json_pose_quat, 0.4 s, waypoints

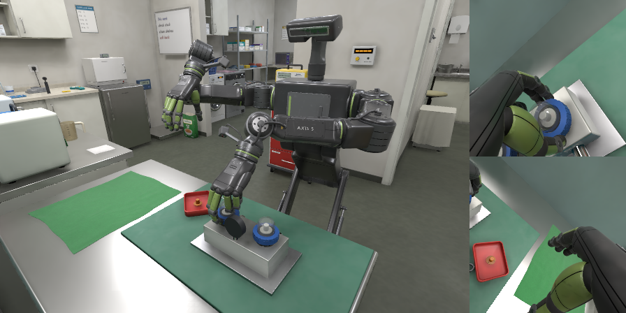R 493 -256 1079, 0 0 -100, 100 0 0, 96, tips 15 -12 123, 21 106 124, 4 106 125, -13 107 122, -28 104 102. L 633 -27 914, 0 1 -100, -98 18 1, 49, tips 16 -15 124, 24 -79 125, 6 -80 125, -10 -41 63, -21 -39 57. Camera 1070 269 1289, -78 -48 -39, -52 85 -2
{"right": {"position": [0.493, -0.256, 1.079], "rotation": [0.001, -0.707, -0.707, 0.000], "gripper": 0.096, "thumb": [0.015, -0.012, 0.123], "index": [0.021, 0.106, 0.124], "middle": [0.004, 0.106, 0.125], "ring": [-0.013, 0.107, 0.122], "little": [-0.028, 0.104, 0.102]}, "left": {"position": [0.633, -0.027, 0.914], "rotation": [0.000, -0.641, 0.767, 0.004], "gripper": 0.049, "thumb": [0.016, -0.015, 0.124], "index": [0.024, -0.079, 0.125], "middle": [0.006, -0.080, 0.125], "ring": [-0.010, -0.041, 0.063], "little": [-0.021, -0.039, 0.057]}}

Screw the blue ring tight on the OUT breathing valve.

{"right": {"rotation": [0.000, -0.707, -0.707, 0.001]}, "left": {"position": [0.634, -0.027, 0.915], "rotation": [-0.002, -0.330, 0.944, 0.004], "gripper": 0.036, "thumb": [0.015, -0.023, 0.123], "index": [0.023, -0.074, 0.125], "middle": [0.006, -0.075, 0.125], "ring": [-0.010, -0.041, 0.059], "little": [-0.021, -0.039, 0.054]}}
